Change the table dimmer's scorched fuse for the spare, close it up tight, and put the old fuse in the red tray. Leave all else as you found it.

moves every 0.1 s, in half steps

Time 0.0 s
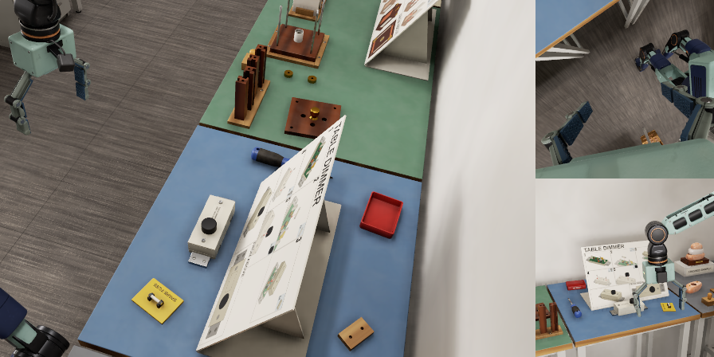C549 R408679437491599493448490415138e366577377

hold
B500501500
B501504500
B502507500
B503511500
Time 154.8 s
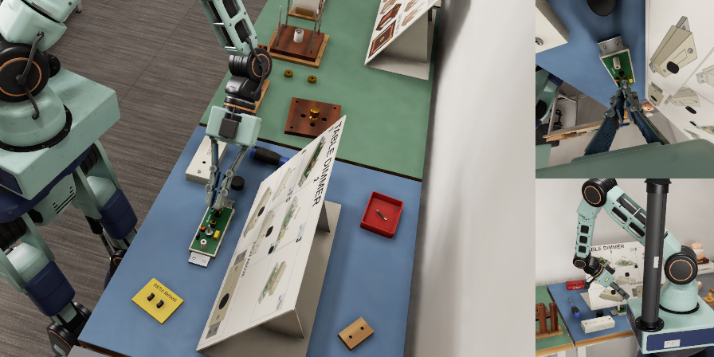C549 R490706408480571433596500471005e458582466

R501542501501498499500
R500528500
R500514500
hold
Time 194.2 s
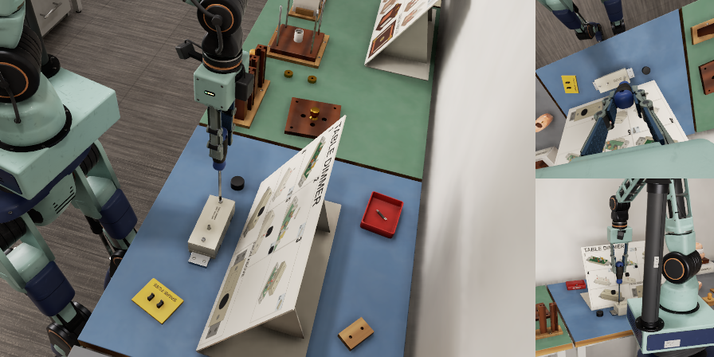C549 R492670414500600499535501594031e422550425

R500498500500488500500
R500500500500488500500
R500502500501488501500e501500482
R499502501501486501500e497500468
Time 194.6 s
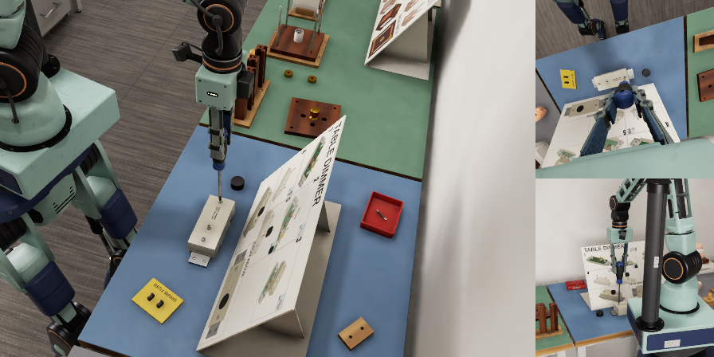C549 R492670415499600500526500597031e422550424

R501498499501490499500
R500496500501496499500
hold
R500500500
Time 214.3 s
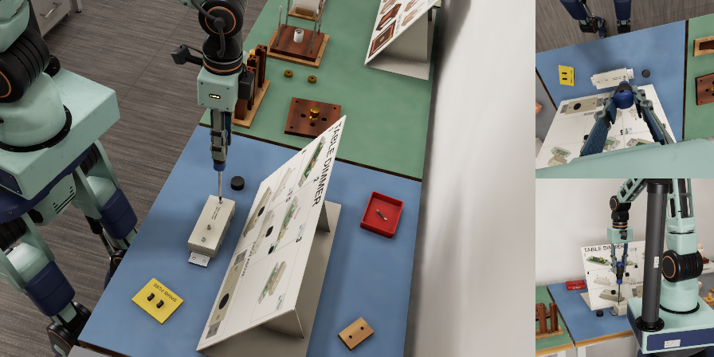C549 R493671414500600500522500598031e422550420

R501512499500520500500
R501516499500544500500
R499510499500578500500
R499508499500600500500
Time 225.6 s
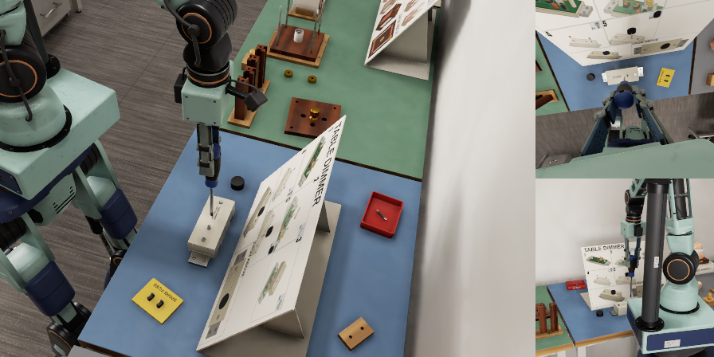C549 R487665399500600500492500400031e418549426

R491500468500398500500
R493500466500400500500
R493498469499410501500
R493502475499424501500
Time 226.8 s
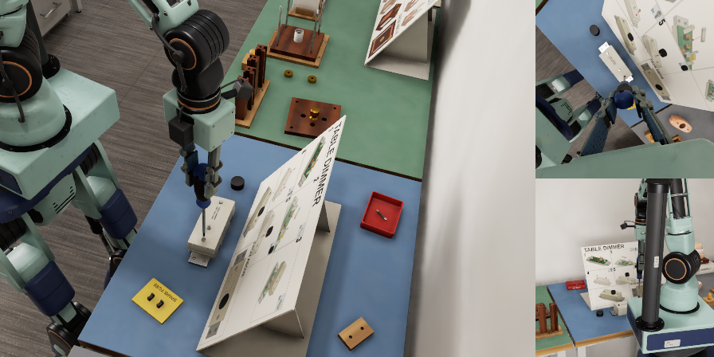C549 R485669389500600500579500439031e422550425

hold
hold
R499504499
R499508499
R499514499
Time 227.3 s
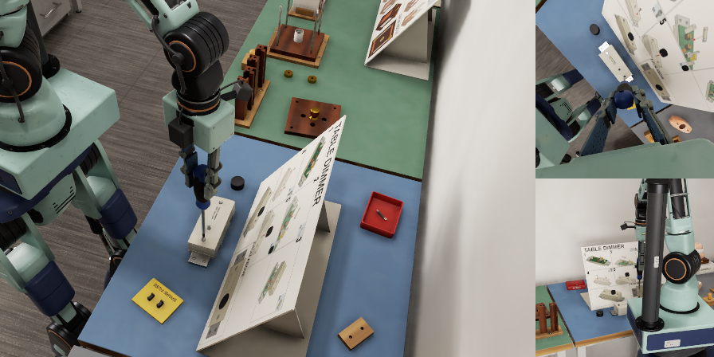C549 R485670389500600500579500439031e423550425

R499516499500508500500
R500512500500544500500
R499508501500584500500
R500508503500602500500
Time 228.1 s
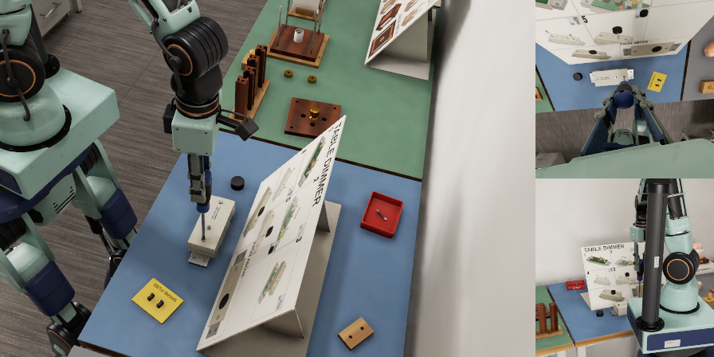C549 R484671389500600500479500402031e426551429

R500506503499606499500
R500506503499608499500e513508528
R501506501499606499500
R503506500499606501500
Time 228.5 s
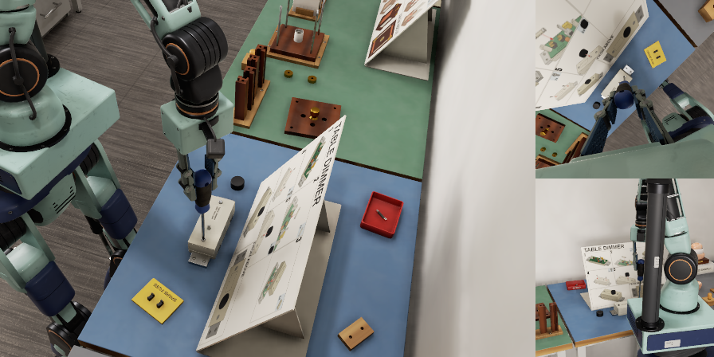C549 R485672390500600500416500446031e428552434

R503506500499608501500e526516543
R500506500499608499500
R501506501497606500500e529522554
R501506501497606500500
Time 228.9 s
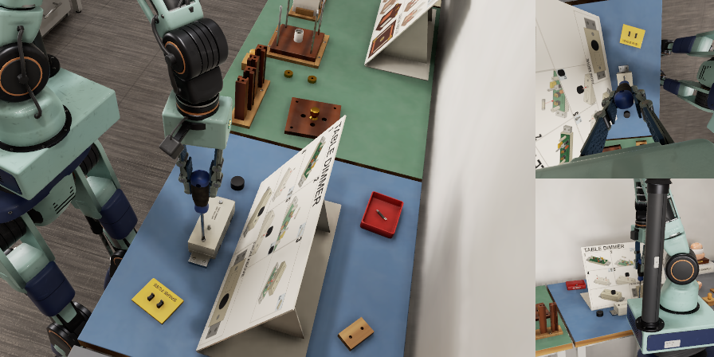C549 R485672390500600501403500523031e433555443

R503506500499608501500
R500506500499606501500e544540562
R500506500499606501500
R501506501497606503500
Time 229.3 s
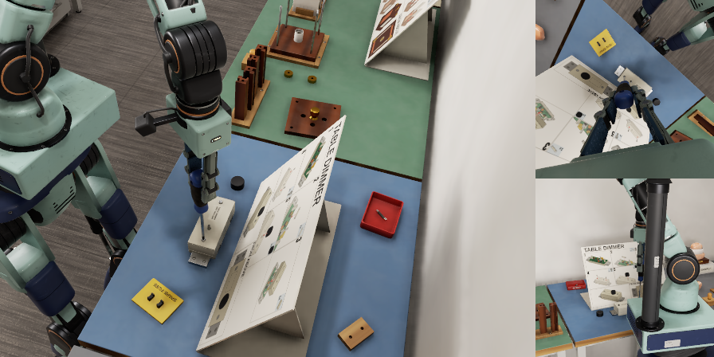C549 R485672389501600501449499586031e441563455

R501506501497606503500
R500506500499606501500
R500506500499608501500
R500506500499606501500
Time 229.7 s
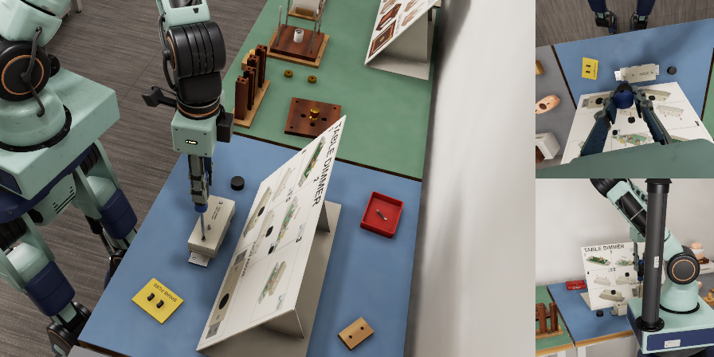C549 R485672389501600501526499597031e449573464

R500506500499600501500
R499506501499562501500
R499504501499522501500
hold
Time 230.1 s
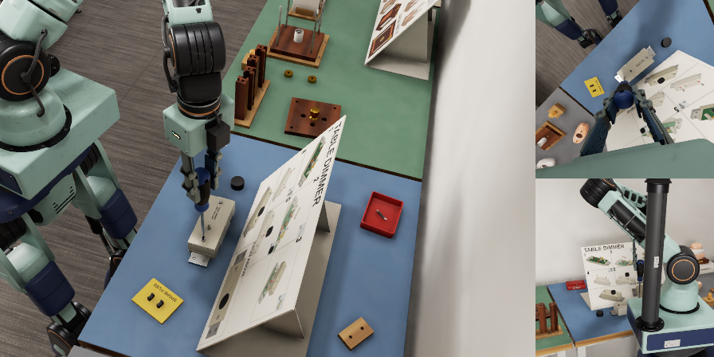C549 R485672389500600500567500574031e454580469

hold
R500496500501484501500
R500488500501464501500
R500488503500434500500
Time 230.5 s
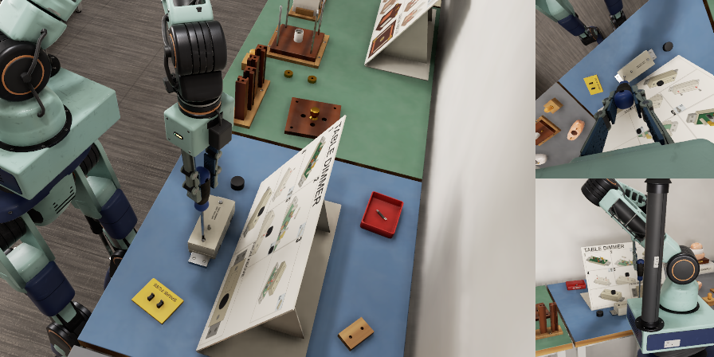C549 R485671389500600500557500582031e453578468

R500494503500410500500
R499498501500400500500e466456469
R500498500500398500500
R500498500500398500500
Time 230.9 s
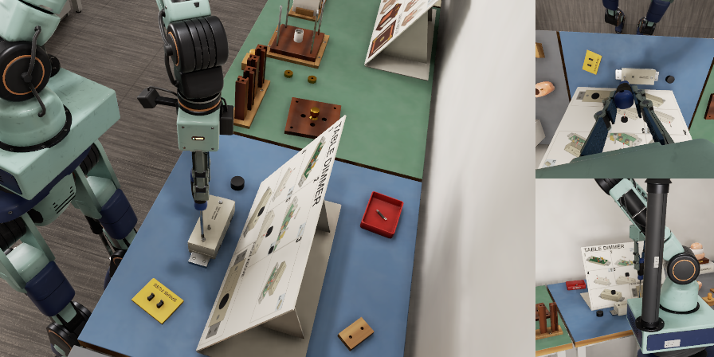C549 R485670390500600500488500599031e445568461

R499500501500398500500
R499500501500398500500
R499500501501398501500
R499498501501398501500
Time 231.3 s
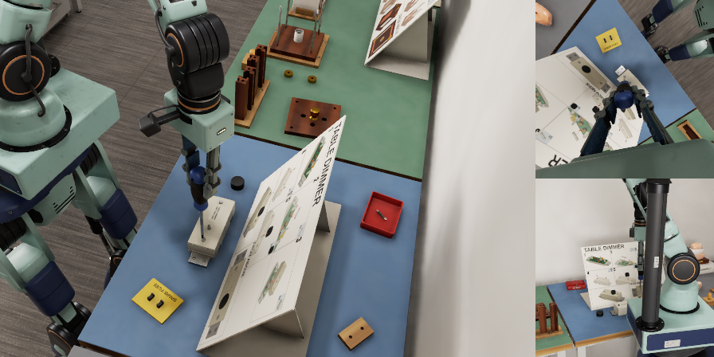C549 R485670390500600500421500562031e436559450

R500498500501398499500
R499500499501396499500
R499500499500398500500
R500500500500398500500e478486461
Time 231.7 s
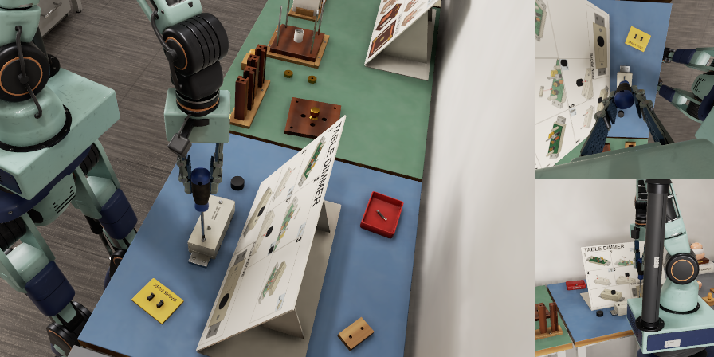C549 R485670390500600500401500488031e428553438

R497498500501398501500
R497500500501398501500
R500500497500396500500
R501500499500396500500
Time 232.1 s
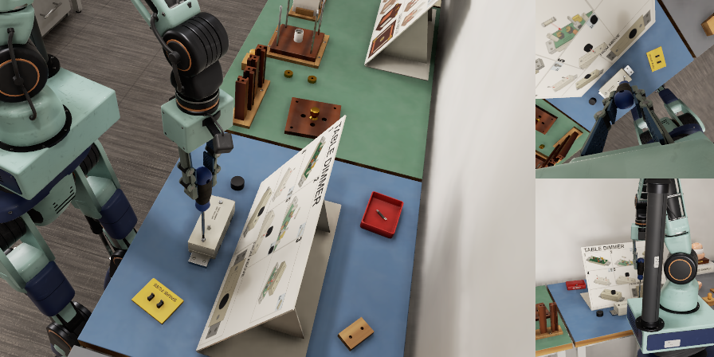C549 R485670389500600500438500422031e425551431

R500498500500396500500
R499498499500396500500e494498489
R499500499501398501500
R500502500501398501500
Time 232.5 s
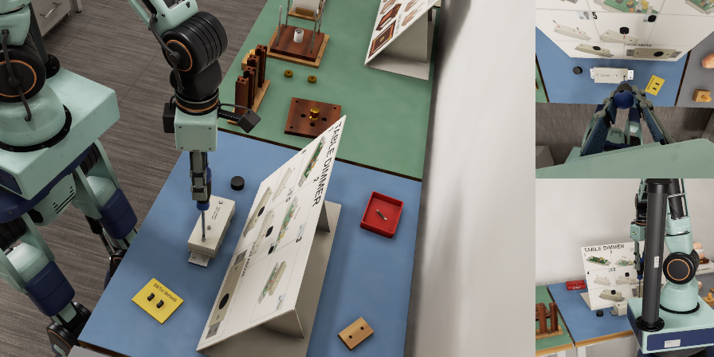C549 R484670389500600500512500401031e423550428

R501500499500396500500
R501498499500396500500
R501500499500406500500
R501500499500442500500
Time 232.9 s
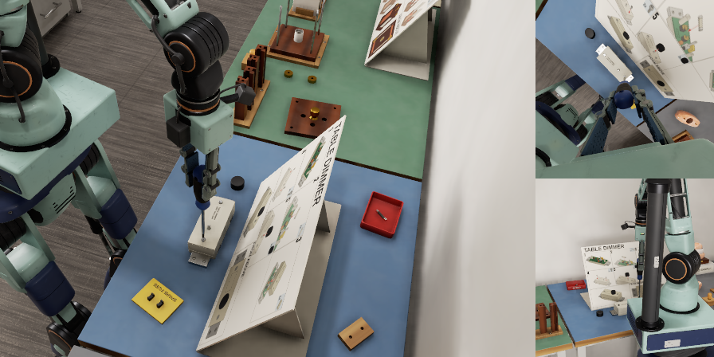C549 R485670389500600500577500437031e423550425

R500500500500480500500
hold
hold
R500508500
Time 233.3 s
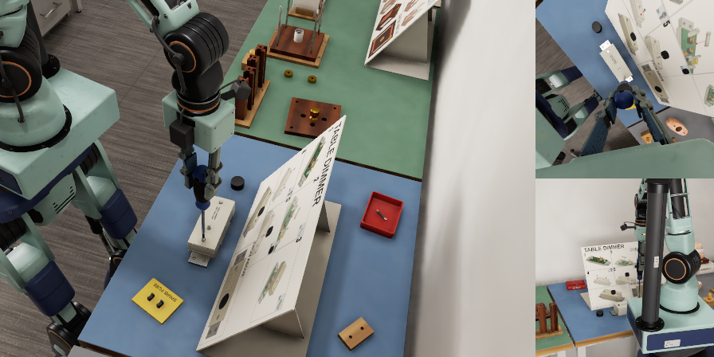C549 R485670389500600500583500444031e422550425

R500516500500506500500
R499514501500544500500
R497506503499586499500e506502514
R497506503499604499500
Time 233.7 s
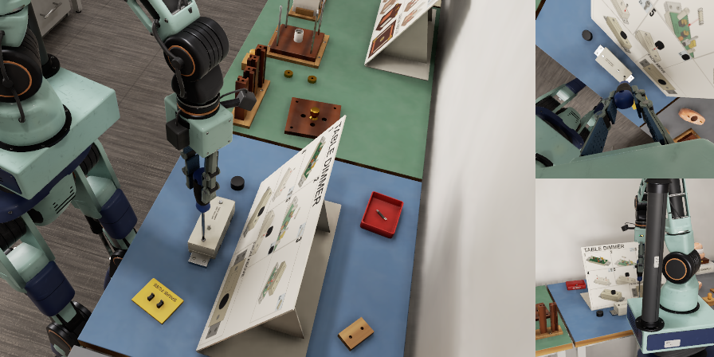C549 R484672389500600500560500420031e424550426

R500506503500608500500
R501506501500608500500
R500506503500608500500e511506521
R500506503499608499500
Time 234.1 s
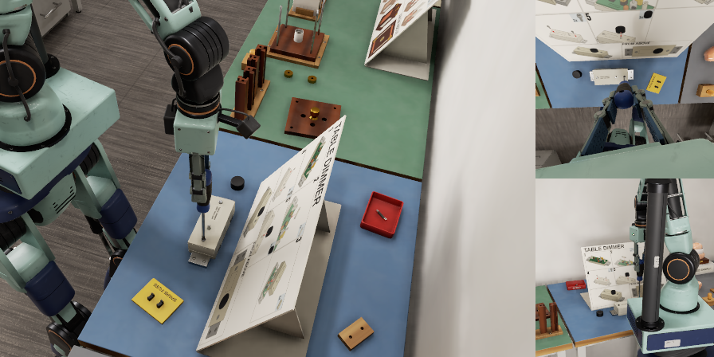C549 R485672389499600500494500400031e426551430

R500504503499608499500
R501504501500608500500e517510532
R501504501500608500500
R503504503499610499500e525514544
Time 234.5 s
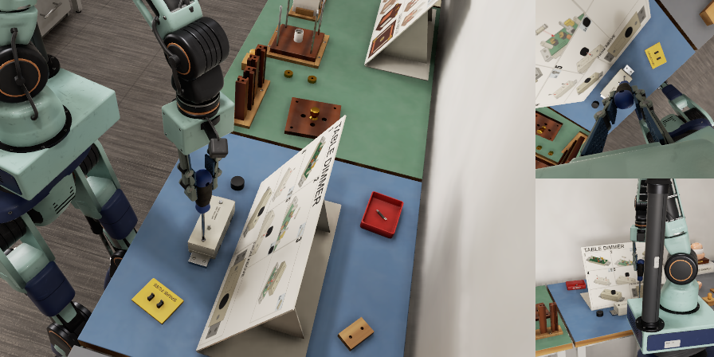C549 R485672390500600500417500444031e428553436

R503504503499608499500
R503504503500610500500
R504504501500608500500
R501504501499608499500e538534559
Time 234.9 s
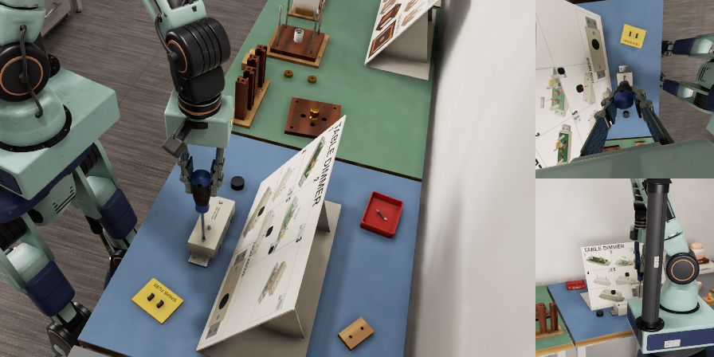C549 R485672390500600500402500521031e434557446

R501504501499608499500
R503504500499608501500
R503504500499608501500
R501504499499608501500
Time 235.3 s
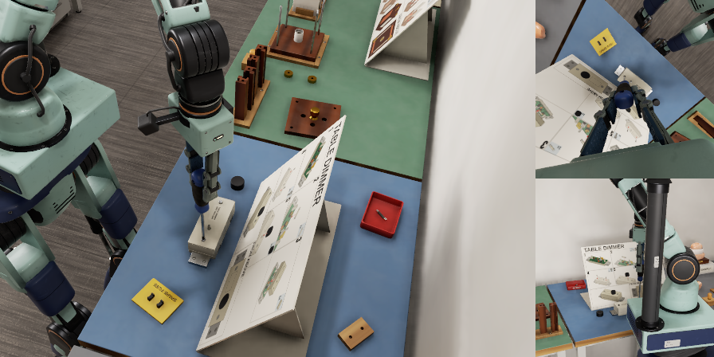C549 R486672390500600500448500585031e443565458

R500504500499608501500
R500504500499608501500
R500504500499608501500
R497504500500608500500
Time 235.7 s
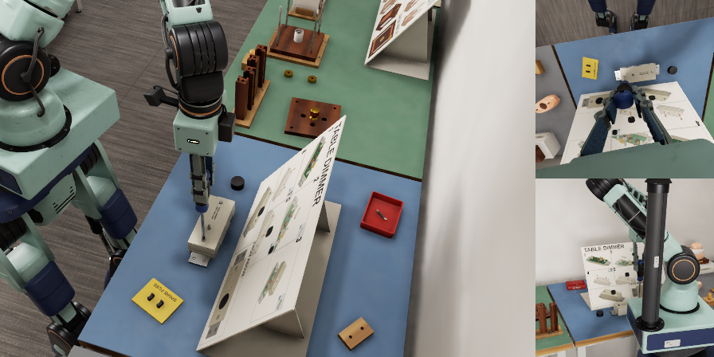C549 R486672389500600500526500597031e451576467

R497504500500600500500e538560529
R499504501501562501500
R501504501500522503500
R500504503
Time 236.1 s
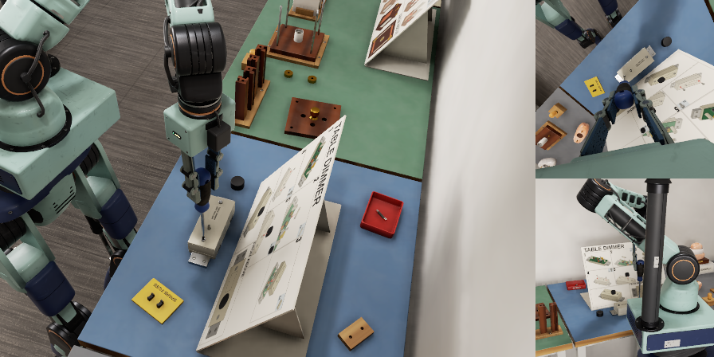C549 R486672389500600499568500574031e456584471

hold
R499502501501498501500
R499496501501484501500
R500490503501464501500
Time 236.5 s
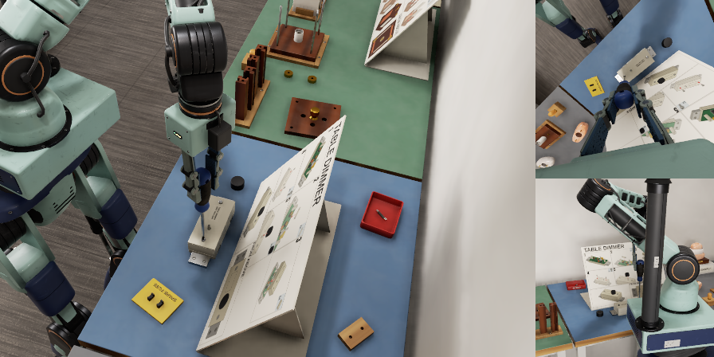C549 R486672389500600499564501577031e456583471

R500488503501436501500
R501494501501410501500
R501498501501398499500
R500498500501398499500
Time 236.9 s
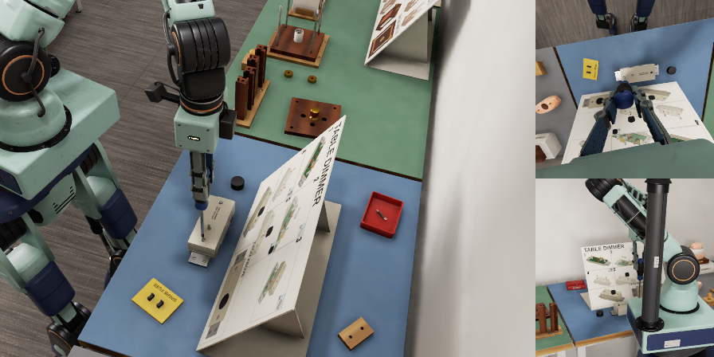C549 R486670390500600500507500600031e449573465

R499498501500398500500
R500500503500398500500
R499500501500398500500
R497498500500396500500
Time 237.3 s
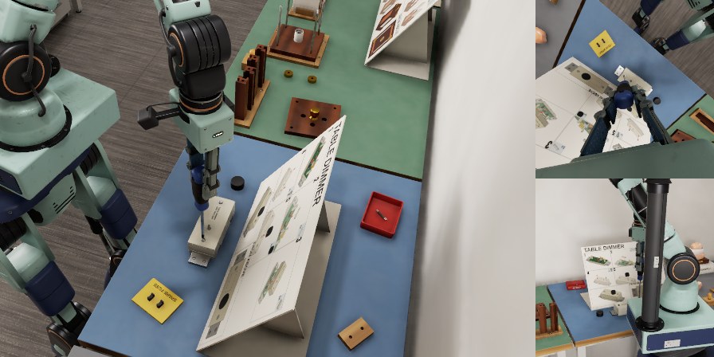C549 R486670390500600500443500582031e440563456

R497498500500398500500
R499500501501398501500e465468449
R499500501501398501500
R497500500503398500500
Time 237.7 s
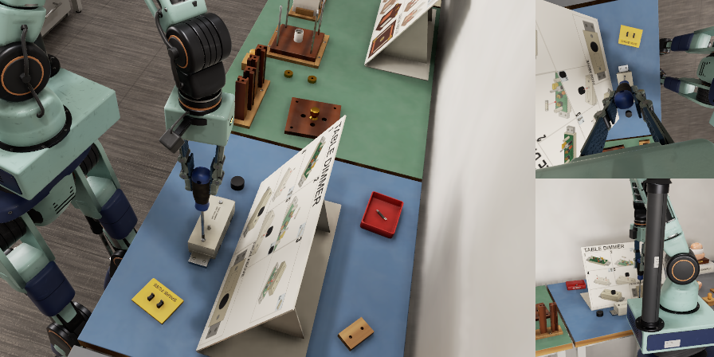C549 R485670390499600500400499508031e432555444

R497498500501396499500e471478452
R499498499500396500500
R499500499500398500500
R499500499500398500500
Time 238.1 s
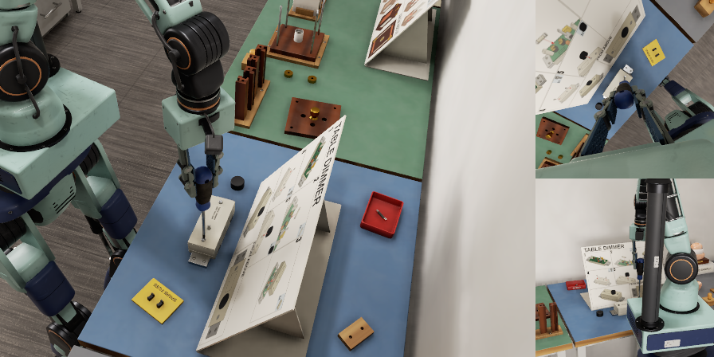C549 R485670390500600500424500435031e426551434

R497500497500398500500
R499500499501398501500
R501500499501398501500e495500487
R500500497500396500500
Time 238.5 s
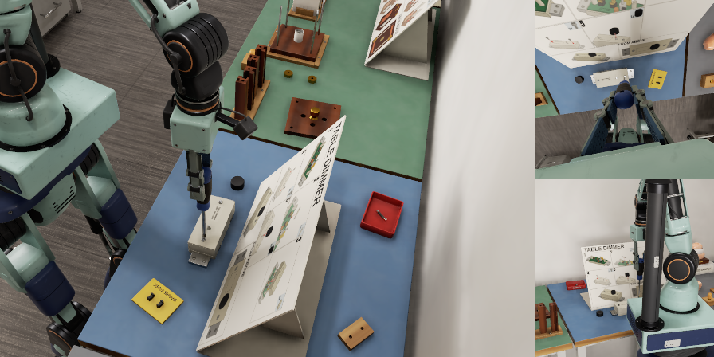C549 R485670389500600500492500400031e424550429

R499500499500398500500
R500498497500398500500
R504498498500398500500
R501500499500404500500
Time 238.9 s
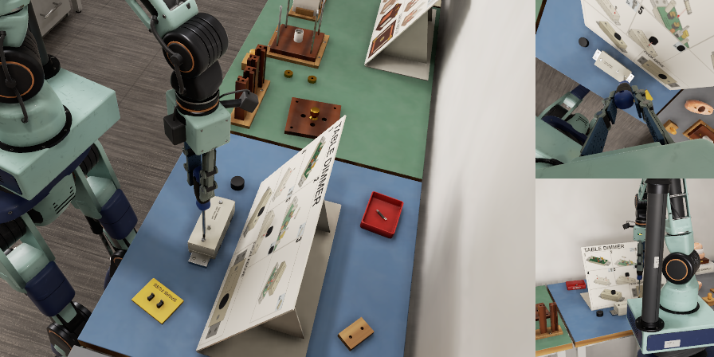C549 R485670389500600500565500424031e422550426

R500500500500440500500
R500500500
R500500500500498500500
hold
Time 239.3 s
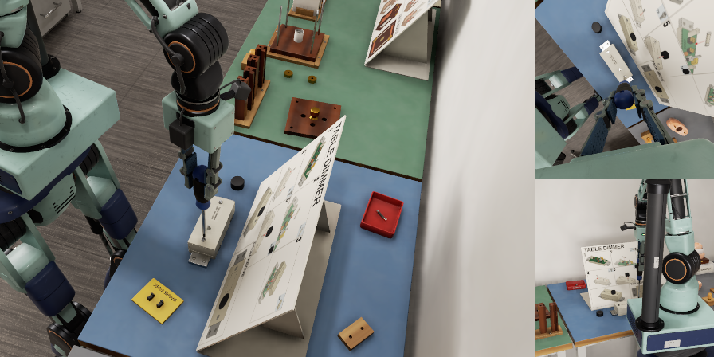C549 R485670389500600500582500443031e422550425

hold
R499500499
R497504497
R497510497
R499514499500506500500e516504509
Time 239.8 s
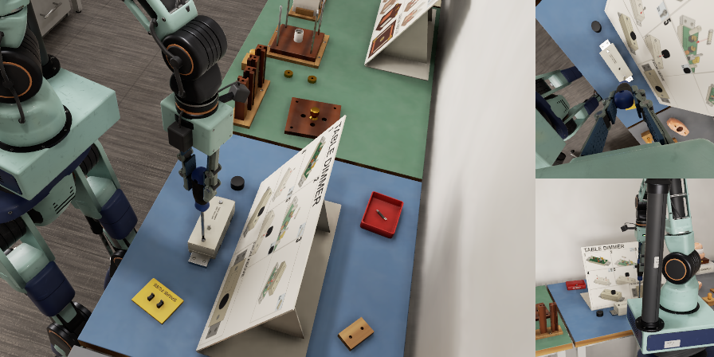C549 R484671389500600500582500443031e423550425

R501510501500544500500
R499506504500584500500
R499506504500604500500
R499506504500608500500
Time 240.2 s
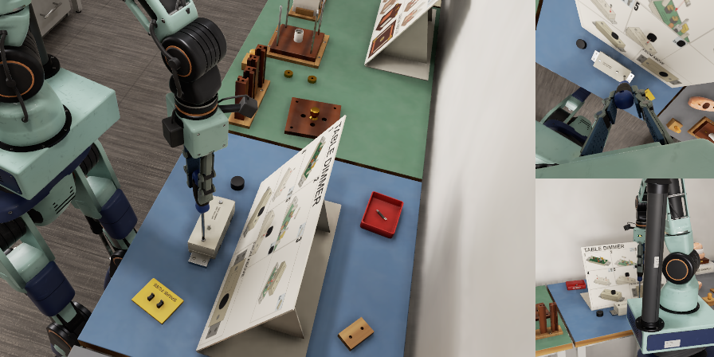C549 R484672389500600500543500410031e424550427

R500506506500608500500e512504522
R500506506500608500500
R500506506500610500500
R502506504500606500500e517510532
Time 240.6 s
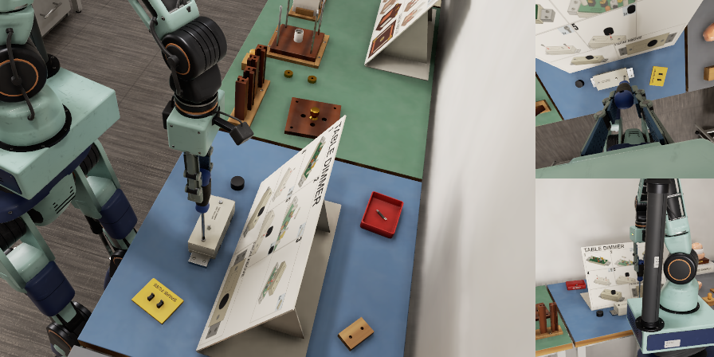C549 R484672390500600500463500407031e426551431

R503506506500606500500
R504506504499608501500
R504506504500608500500
R503506503500608500500e531520550
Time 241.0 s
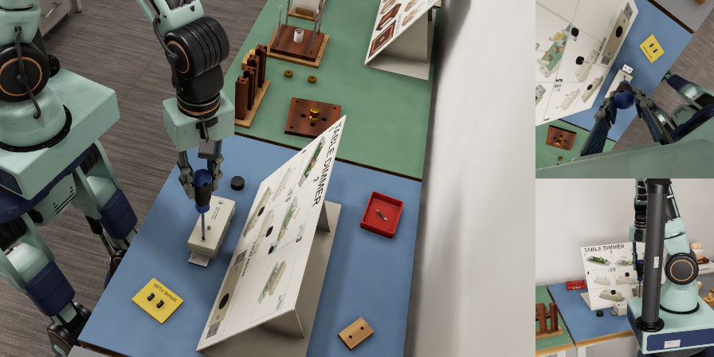C549 R485672390500600500408500462031e430554439

R503506503499608499500
R506506503497608500500
R504506501499608501500e544540562
R504506498500608500500
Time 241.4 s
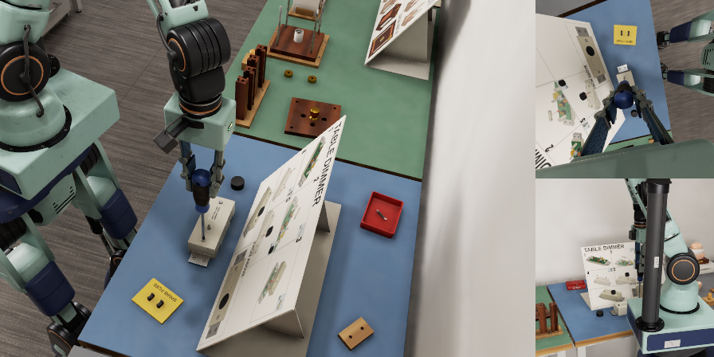C549 R485672390500600500409500541031e438560451

R503506500499608499500
R503506500497608500500
R503506500499608501500e548556552
R503506497499608501500
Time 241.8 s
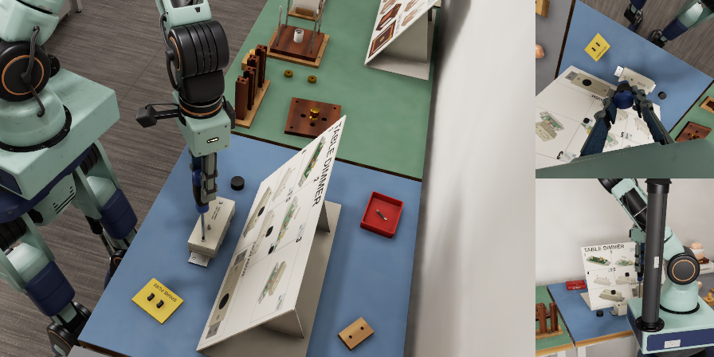C549 R486672390500600500467500594031e447570462

R500506497499606501500
R499506499499606501500
R499506499499610501500
R499506499499600501500
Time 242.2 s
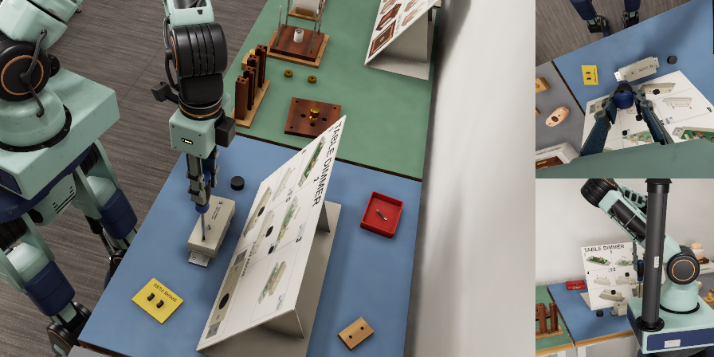C549 R486672389500600500545500589031e455581469

R499506501499562501500
R499506501500524500500
hold
hold
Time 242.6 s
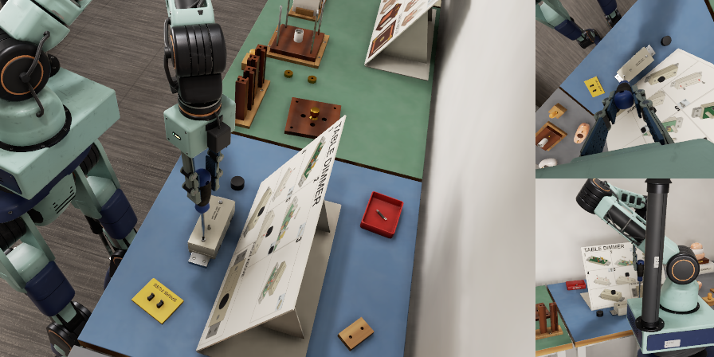C549 R486672389501600500568500573031e457585471

R501496501501484501500e499498499
R502490504501462501500
R502490504500434500500
R500494503500410500500
